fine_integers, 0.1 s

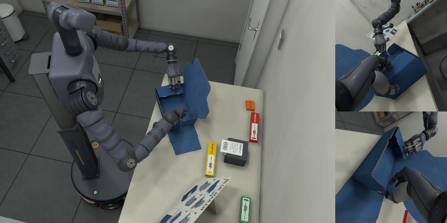R 534 -89 66, 50 -1 -87, 2 100 0, 13, tips 17 27 125, 15 66 125, 7 43 74, -10 41 66, -21 39 60. L 507 159 85, -1 -32 -95, 6 94 -32, 60, tips 15 -12 124, 21 -84 125, 3 -89 126, -12 -83 122, -27 -84 109. Base. Camera 304 -999 1437, 9 58 -81, 99 -14 1
53359,-8916,6631,285,26178,-95,1258,1725,2717,12494,1536,6625,12519,668,4325,7421,-1018,4057,6593,-2121,3934,5977,50737,15908,8528,1006,30937,-5167,6006,1484,-1159,12427,2067,-8411,12493,274,-8917,12632,-1221,-8293,12194,-2749,-8449,10942,0,0,0

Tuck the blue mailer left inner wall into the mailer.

53510,-8810,6513,270,26187,-94,641,1525,3217,12394,1536,6225,12519,660,4346,7366,-1029,4025,6551,-2175,4008,5912,50495,16219,7134,988,31156,-4608,4389,1515,-1195,12405,2071,-7770,12596,474,-7417,12432,-1217,-8295,12192,-2748,-8453,10941,-4,0,-1
